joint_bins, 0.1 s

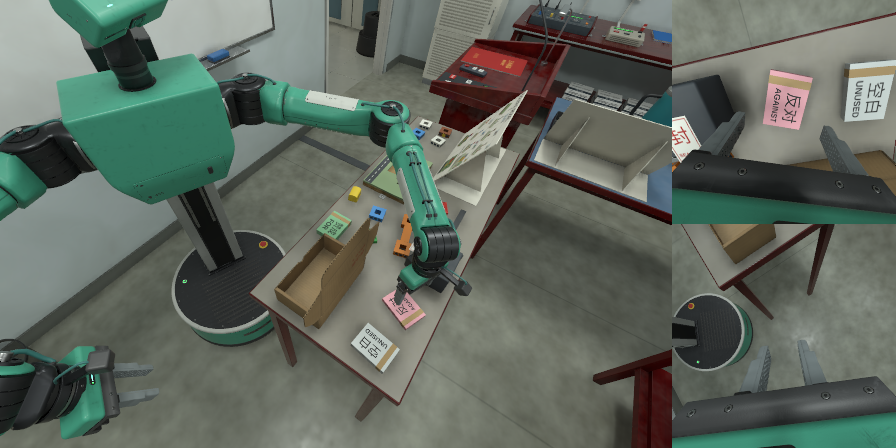R joints 91 49 -84 94 -69 78 -45, 619 -200 237, -1 45 -89, 100 0 -1, 34. L joints 90 46 -96 71 92 -84 26, 707 380 117, 0 0 -100, 0 -100 0, 93. Torso joints 608. Base. Camera 880 3 826, -51 36 -78, 54 84 3

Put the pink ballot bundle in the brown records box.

128 128 128 128 128 128 128 79 125 128 128 128 127 131 128 217 128 128 128 128
